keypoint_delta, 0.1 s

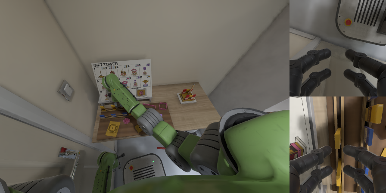R -192 637 411, -1 100 8, 12 8 -99, 16, tips 18 -16 147, 18 16 147, -18 16 147, -18 -17 146. L -224 922 40, 0 100 0, 43 0 -90, 21, tips 18 18 146, 18 -18 147, -18 -18 147, -18 18 147. Base. Head -14 53. Camera 1599, 0 80 60, 100 0 0

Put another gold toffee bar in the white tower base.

R500517500500500505501501496t500500500i500501500m500500500r500500500 L500500500502500496498500504t500500500i500500500m500500500r500500500 B500500500
